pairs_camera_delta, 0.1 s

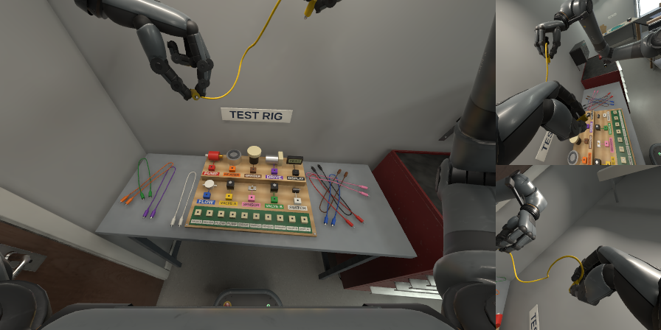R 116 -279 271, -44 16 88, -68 -70 -22, 3, tips 17 36 123, 24 57 125, 6 52 125, -13 42 57. L -95 -133 287, 20 72 67, -91 38 -14, 7, tips 16 -34 123, 24 -58 125, 6 -57 124, -14 -43 57. Base. Head 0 49. Camera 642, 0 -66 -75

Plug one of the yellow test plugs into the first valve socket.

R: position x=-15 y=-25 z=-23 rotation rx=+6.2 ry=-1.2 rz=+1.1 grip=-3 thumb thumb_x=+1 thumb_y=+14 thumb_z=-5 index index_x=-1 index_y=-9 index_z=-3 middle middle_x=+0 middle_y=-6 middle_z=-4 ring ring_x=+0 ring_y=+0 ring_z=+0 | L: position x=+16 y=+22 z=+28 rotation rx=+2.5 ry=+3.7 rz=+8.0 grip=-7 thumb thumb_x=+3 thumb_y=-15 thumb_z=-5 index index_x=-1 index_y=+9 index_z=-3 middle middle_x=+0 middle_y=+6 middle_z=-3 ring ring_x=+0 ring_y=+0 ring_z=+0 | base forward=+0 left=+0 turn_left=+0.0
